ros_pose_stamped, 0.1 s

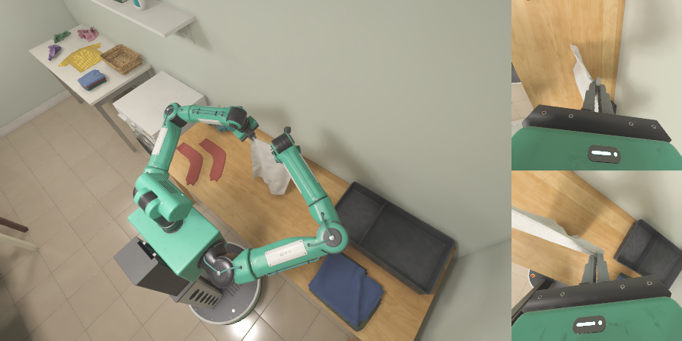R 598 -150 489, 34 0 -94, 63 -74 22, 4. L 594 84 491, 34 -1 -94, 92 -18 34, 7. Base. Camera 71 -497 1415, 35 40 -84, 66 -75 -8
right_pose: {position: {x: 0.5981, y: -0.1501, z: 0.4888}, orientation: {x: 0.920, y: 0.353, z: 0.161, w: 0.060}}
right_gripper: {position: 0.0038}
left_pose: {position: {x: 0.5944, y: 0.0841, z: 0.4913}, orientation: {x: 0.757, y: 0.630, z: 0.130, w: 0.115}}
left_gripper: {position: 0.0073}
base: {forward: 0.0000, left: 0.0000, turn_left: 0.000}

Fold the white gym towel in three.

right_pose: {position: {x: 0.5979, y: -0.1514, z: 0.4876}, orientation: {x: 0.920, y: 0.352, z: 0.160, w: 0.063}}
right_gripper: {position: 0.0005}
left_pose: {position: {x: 0.5949, y: 0.0852, z: 0.4905}, orientation: {x: 0.757, y: 0.631, z: 0.131, w: 0.113}}
left_gripper: {position: 0.0047}
base: {forward: -0.0001, left: -0.0002, turn_left: 0.000}
